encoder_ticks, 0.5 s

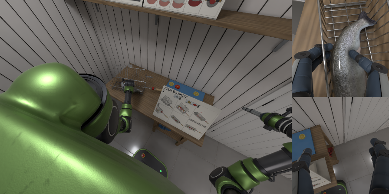R joints 21 23 122 49 -104 94, 626 -321 1242, 66 -11 -74, -17 -99 0, 126, tips 0 -75 146, 12 74 147, -12 74 147. L joints 36 12 85 -9 -47 144, 496 628 937, -12 56 -82, 98 18 -2, 38, tips 0 28 144, 12 -24 146, -12 -31 146. Torso joints 737. Base. Camera 91 43 1733, 46 35 -82, 60 -80 0
2282,2313,3433,2602,863,3117,126,0,-75,146,12,74,147,-12,74,147,2459,2184,3012,1943,1510,3689,38,0,28,144,12,-24,146,-12,-31,146,737,0,0,2048

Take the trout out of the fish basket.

2281,2313,3433,2601,863,3117,126,0,-75,146,12,74,147,-12,74,147,2462,2182,3010,1948,1515,3681,19,0,11,139,12,-9,142,-12,-11,142,737,0,0,2048
